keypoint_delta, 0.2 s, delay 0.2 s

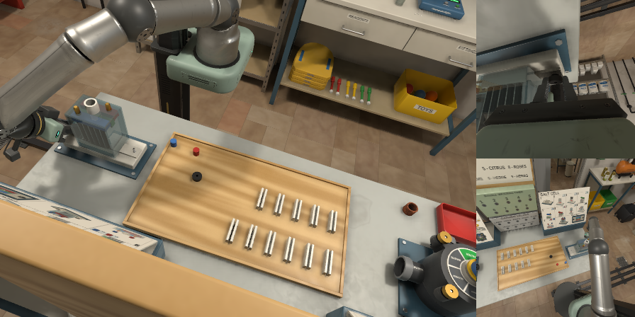R -375 701 569, 32 73 60, -88 0 47, 27. Base. Camera 757, 10 81 58, 99 -13 0

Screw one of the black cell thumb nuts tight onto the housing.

R480501516514500477568500461 B500500500
